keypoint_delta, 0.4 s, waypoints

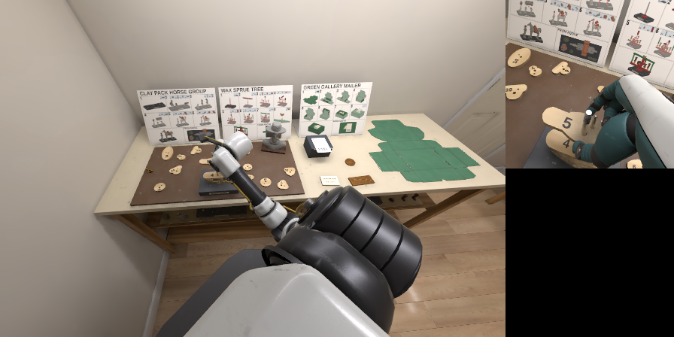R -158 516 479, -47 88 -4, -8 0 100, 24, tips 15 18 124, 16 70 125, 7 44 66, -10 42 59, -21 41 53. Base. Head -45 50. Camera 694, 0 77 64, 100 0 0

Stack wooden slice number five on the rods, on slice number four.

R500562500499500514501500485t501513498i501487497m500500498r500501498l500500499 B500500500 E500500
